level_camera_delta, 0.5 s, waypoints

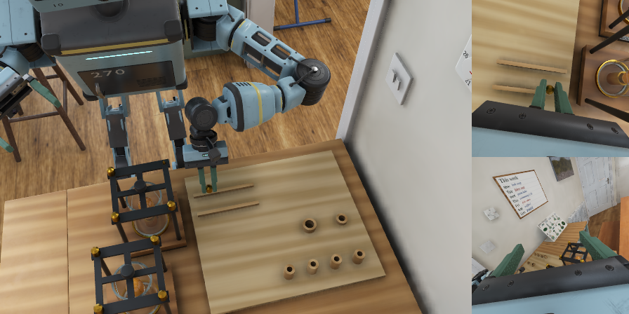R -396 686 588, 77 7 -63, -63 20 -75, 110. L -80 1060 683, 6 89 -46, -99 -1 -15, 17. Base. Camera 1134, -1 81 59, 100 1 0

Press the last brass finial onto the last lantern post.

R500500500 L447368506500540500483 B500500500
